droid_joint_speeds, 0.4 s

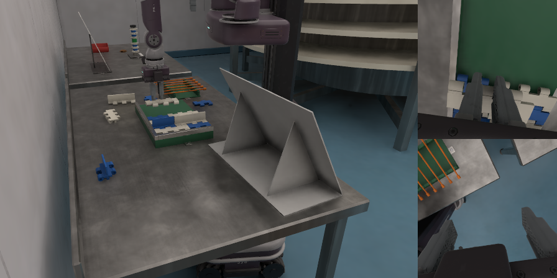R joints 70 16 11 110 0 42 -70, 185 -526 376, 0 0 -100, 0 -100 0, 94. L joints -16 42 42 95 25 0 98, 352 105 103, 0 0 -100, -96 -29 0, 18. Torso joints 917. Base. Camera 254 1313 520, -7 -89 -44, -100 8 0

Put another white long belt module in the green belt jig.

[0.00, 0.01, 0.00, -0.01, 0.00, 0.00, 0.00, 0.00, -0.07, 0.12, -0.09, -0.02, 0.04, 0.00, 0.03, 1.00, 0.000, 0.000, 0.000, 0.000]
